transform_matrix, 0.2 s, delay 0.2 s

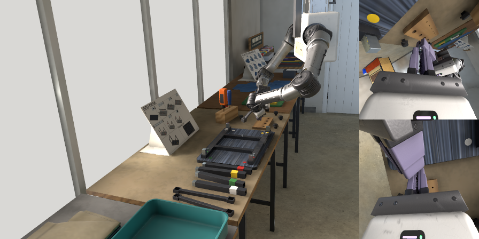R 350 191 86, 22 58 -79, 94 -34 1, 2. L 352 221 110, -24 -67 -71, 47 -71 51, 8. Base. Camera 565 2135 754, 13 -94 -32, -99 -11 -8
right matrix: 0.266 0.939 0.217 0.350 0.739 -0.343 0.579 0.191 0.619 0.006 -0.786 0.086; gripper: 0.002
left matrix: 0.848 0.474 -0.238 0.352 0.213 -0.715 -0.666 0.221 -0.486 0.514 -0.707 0.110; gripper: 0.008
base: 0.000 0.000 0.000

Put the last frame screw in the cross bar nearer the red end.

right matrix: 0.266 0.939 0.217 0.350 0.739 -0.343 0.580 0.191 0.619 0.006 -0.785 0.086; gripper: 0.016
left matrix: 0.848 0.474 -0.238 0.352 0.213 -0.716 -0.665 0.221 -0.486 0.513 -0.708 0.110; gripper: 0.000
